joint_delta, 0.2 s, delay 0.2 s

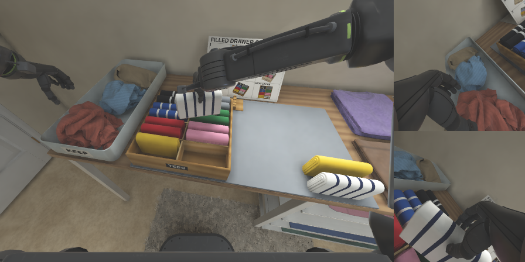R joints 124 21 -120 111 61 -55 93, 548 -4 234, 21 3 -98, 96 19 21, 33, tips 12 15 105, 18 61 105, 3 60 106, -11 59 102, -23 72 92. L joints 117 80 -103 101 83 -68 22, 519 423 260, 0 0 -100, -100 0 0, 63, tips 13 -1 104, 17 -77 105, 3 -77 105, -11 -77 102, -22 -76 91. Torso joints 676. Base. Head 0 50. Camera 130 3 546, 64 0 -77, 0 -100 0

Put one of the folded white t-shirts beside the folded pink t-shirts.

R480475499487480483532485t498514497i500498500m501492497r500497499l500499500 L500500500501500500500500t500500500m500500500r500500500l499497499
